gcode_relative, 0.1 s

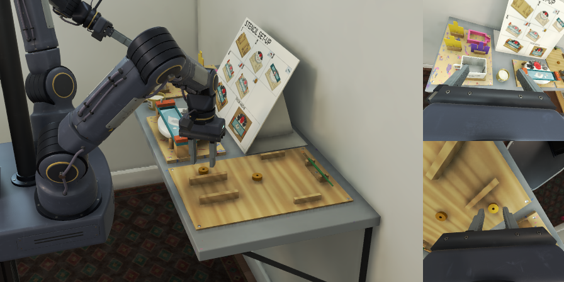R 413 -97 40, 0 0 -100, -81 58 0, 42. L 326 472 188, 78 -23 -58, -11 -96 24, 110. Base. Camera 42 -1453 838, 25 85 -47, 96 -29 -1

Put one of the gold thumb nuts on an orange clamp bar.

T1 G91 G1 X0.5 Y0.3 Z-6.8
